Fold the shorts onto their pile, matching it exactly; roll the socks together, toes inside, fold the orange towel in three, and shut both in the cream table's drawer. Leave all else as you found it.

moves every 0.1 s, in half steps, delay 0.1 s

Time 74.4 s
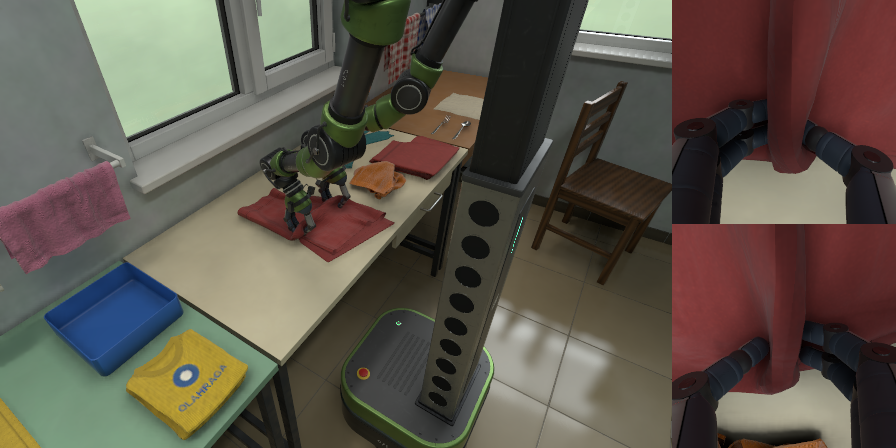C538 R489703536500600500417499556026t500478645i512521646m488520646e546602525 L463703497499600501583501444006t500510642i512488644m488488644e495602449

Rt500489500i500511501m500511500
R504504498502500501500t500491500m500510500
Rt500490500i500511501m500511500
R503504499
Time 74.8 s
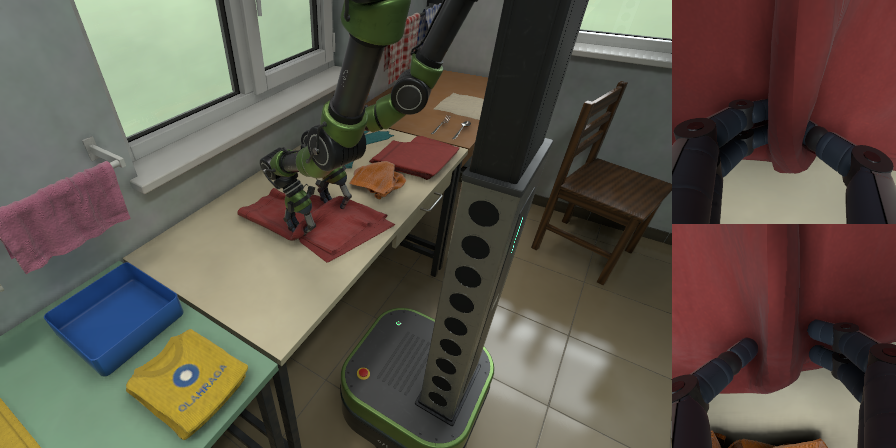C538 R489703536499600501417499556045t500468645i512529646m488530646e546603524 L463703497499600501583501444006t500510642i512488644m488488644e495602449

Rt500491500i500511500m500509500
Rt500496500i500505500m500505500
R503504499t500496500i500505500m500505500
Rt500501501i500500501m500498501
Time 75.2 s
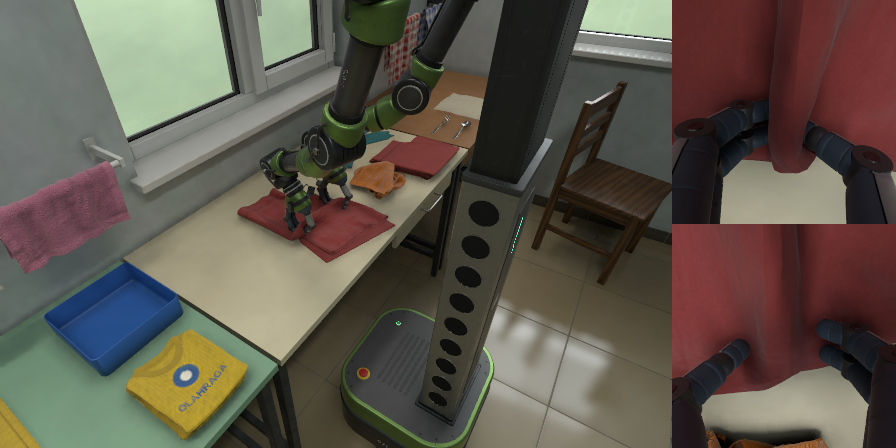C538 R489703536499600501417499556056t500463645i512535646m488537646e546603524 L463703497499600501583501444006t500510642i512488644m488488644e495602449

hold
Ri500501501m500499501
Rt500497500i500505500m500503500
Rt500496500
Rt500493500i500509500m500506500
Rt500492500i500510500m500507500
R504504498501500503500t500489500i500512500m500510500
